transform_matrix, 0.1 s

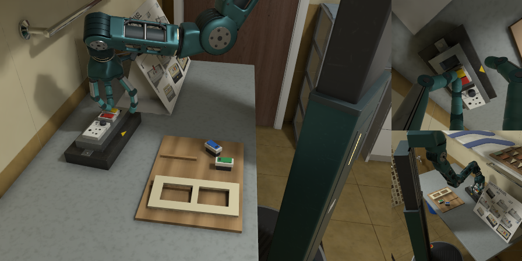R 404 302 94, 0 0 -100, -83 55 0, 36, tips 0 -8 152, 54 31 152, -7 4 152. Base. Camera -264 747 572, 51 -63 -59, -77 -64 2
matrix: -0.555 -0.832 -0.002 0.404 -0.832 0.555 0.000 0.302 0.001 0.001 -1.000 0.094; gripper: 0.036; thumb: 0.000 -0.008 0.152; index: 0.054 0.031 0.152; middle: -0.007 0.004 0.152
base: 0.000 0.000 0.000

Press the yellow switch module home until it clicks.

matrix: -0.554 -0.832 -0.006 0.403 -0.832 0.554 -0.002 0.301 0.005 0.003 -1.000 0.080; gripper: 0.035; index: 0.054 0.032 0.152; middle: -0.007 0.003 0.152
